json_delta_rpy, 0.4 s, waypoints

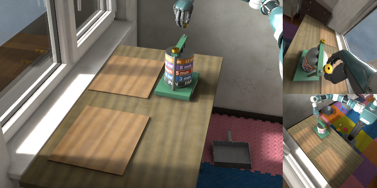R 455 -544 307, 1 0 -100, 59 81 1, 27, tips 14 24 125, 24 66 125, 6 65 126, -10 43 56, -22 41 51. Base. Camera 496 1277 1052, 8 -84 -54, -100 -9 0

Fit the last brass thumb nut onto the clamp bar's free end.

{"arm": {"position": {"x": -4.1, "y": -2.1, "z": 0.9}, "rotation": {"roll": -0.5, "pitch": 0.4, "yaw": 1.2}, "grip": 0.13, "thumb": {"thumb_x": 3.0, "thumb_y": 22.0, "thumb_z": -6.0}, "index": {"index_x": -1.1, "index_y": -10.1, "index_z": -2.9}, "middle": {"middle_x": -0.6, "middle_y": -11.6, "middle_z": -4.4}, "ring": {"ring_x": -0.1, "ring_y": 0.2, "ring_z": -0.1}, "little": {"little_x": 0.5, "little_y": -0.4, "little_z": 0.2}}}
